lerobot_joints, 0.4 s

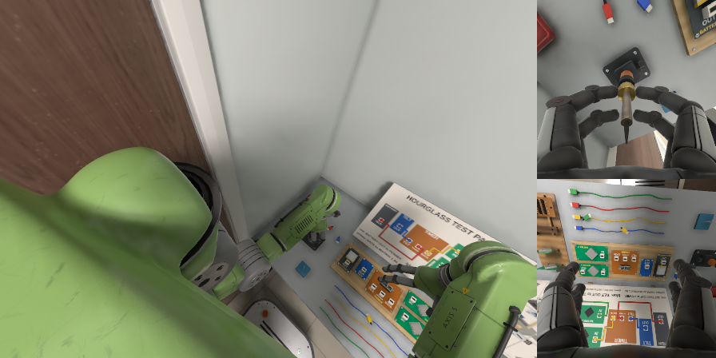R joints -1 -41 95 63 110 160 21, 417 -190 234, 0 0 -100, 0 100 0, 126, tips 18 -74 147, 18 74 147, -18 74 147, -18 -74 147. L joints -9 -22 64 58 137 123 -161, 461 135 85, 0 0 -100, -61 -79 0, 20, tips 19 18 130, 18 -18 130, -18 -17 130, -18 17 130. Torso joints 804. Base. Camera 90 51 834, 48 43 -77, 66 -75 0
{"right_j1.pos": -1.4, "right_j2.pos": -40.9, "right_j3.pos": 94.7, "right_j4.pos": 63.1, "right_j5.pos": 109.6, "right_j6.pos": 159.7, "right_j7.pos": 21.0, "right_grip.pos": 100, "right_thumb_x.pos": 18.4, "right_thumb_y.pos": -73.9, "right_thumb_z.pos": 146.7, "right_index_x.pos": 18.4, "right_index_y.pos": 73.7, "right_index_z.pos": 146.7, "right_middle_x.pos": -18.4, "right_middle_y.pos": 73.7, "right_middle_z.pos": 146.7, "right_ring_x.pos": -18.4, "right_ring_y.pos": -73.7, "right_ring_z.pos": 146.7, "left_j1.pos": -9.4, "left_j2.pos": -22.1, "left_j3.pos": 64.2, "left_j4.pos": 57.5, "left_j5.pos": 137.0, "left_j6.pos": 123.3, "left_j7.pos": -161.1, "left_grip.pos": 16, "left_thumb_x.pos": 18.5, "left_thumb_y.pos": 18.0, "left_thumb_z.pos": 130.0, "left_index_x.pos": 18.4, "left_index_y.pos": -18.0, "left_index_z.pos": 130.3, "left_middle_x.pos": -18.4, "left_middle_y.pos": -17.4, "left_middle_z.pos": 129.9, "left_ring_x.pos": -18.4, "left_ring_y.pos": 17.4, "left_ring_z.pos": 130.2, "t1.pos": 803.8, "forward.pos": 0.0, "left.pos": 0.0, "turn_left.pos": 0.0}

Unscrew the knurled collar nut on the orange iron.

{"right_j1.pos": -1.4, "right_j2.pos": -41.0, "right_j3.pos": 94.7, "right_j4.pos": 63.2, "right_j5.pos": 109.6, "right_j6.pos": 159.7, "right_j7.pos": 21.0, "right_grip.pos": 100, "right_thumb_x.pos": 18.4, "right_thumb_y.pos": -73.8, "right_thumb_z.pos": 146.7, "right_index_x.pos": 18.4, "right_index_y.pos": 73.6, "right_index_z.pos": 146.7, "right_middle_x.pos": -18.4, "right_middle_y.pos": 73.6, "right_middle_z.pos": 146.7, "right_ring_x.pos": -18.4, "right_ring_y.pos": -73.6, "right_ring_z.pos": 146.7, "left_j1.pos": -9.2, "left_j2.pos": -22.2, "left_j3.pos": 64.8, "left_j4.pos": 56.8, "left_j5.pos": 137.1, "left_j6.pos": 123.1, "left_j7.pos": -165.7, "left_grip.pos": 0, "left_thumb_x.pos": 18.3, "left_thumb_y.pos": 8.8, "left_thumb_z.pos": 126.8, "left_index_x.pos": 18.4, "left_index_y.pos": -4.4, "left_index_z.pos": 124.8, "left_middle_x.pos": -18.4, "left_middle_y.pos": -4.3, "left_middle_z.pos": 124.8, "left_ring_x.pos": -18.4, "left_ring_y.pos": 5.5, "left_ring_z.pos": 124.2, "t1.pos": 803.8, "forward.pos": 0.0, "left.pos": 0.0, "turn_left.pos": 0.0}
